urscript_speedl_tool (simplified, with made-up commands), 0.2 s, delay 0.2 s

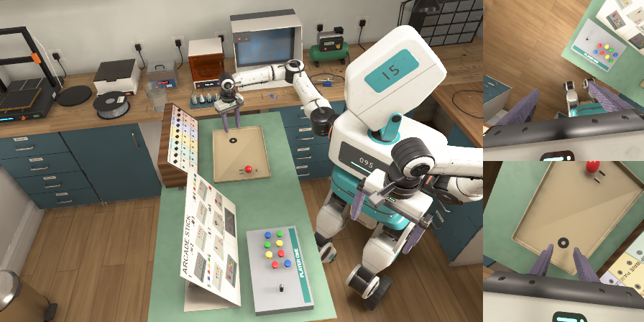R -119 1036 1238, 1 100 -1, -86 0 -50, 52. L 295 727 443, 0 100 0, -70 0 72, 128. Base. Camera 1951, -5 72 70, 100 7 0

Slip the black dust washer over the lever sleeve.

right: speedl(in_tool([0.000, -0.002, 0.032, 0.00, 0.00, 0.00]), a=5)
right: rq_move(152)
left: speedl(in_tool([0.000, 0.000, 0.000, 0.00, 0.00, 0.00]), a=5)
left: rq_move(0)
set_base([0.000, 0.000, 0.00])
